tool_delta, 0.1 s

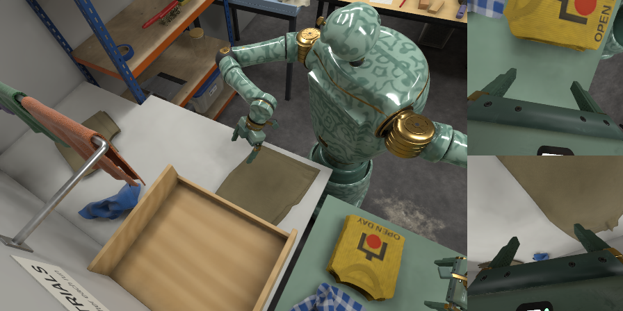R -77 866 561, -44 87 -23, 47 0 -88, 110. L 450 876 85, -22 97 13, 52 0 85, 110. Base. Camera 999, -11 85 52, 99 12 0

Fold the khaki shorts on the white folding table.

R500500500 L514504535500500500500 B500500500
